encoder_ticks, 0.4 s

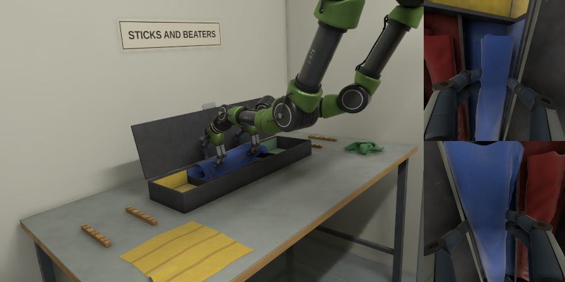R joints -15 21 70 -18 -39 -157, 699 -90 886, 23 1 -97, -97 0 -23, 53, tips 0 -47 145, 12 24 147, -12 23 147. L joints -12 22 67 -17 -38 -159, 713 111 884, 23 0 -97, 97 0 23, 41, tips 0 30 145, 12 -28 147, -12 -29 147. Torso joints 716. Base. Camera -289 1012 1295, 72 -65 -24, -68 -73 -8
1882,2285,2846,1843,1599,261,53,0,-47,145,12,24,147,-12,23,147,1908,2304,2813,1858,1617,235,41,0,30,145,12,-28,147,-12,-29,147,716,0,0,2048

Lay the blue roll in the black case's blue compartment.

1881,2292,2812,1840,1607,269,38,0,-36,144,12,14,144,-12,15,144,1907,2300,2789,1850,1638,247,26,0,19,143,12,-19,145,-12,-20,145,716,0,0,2048
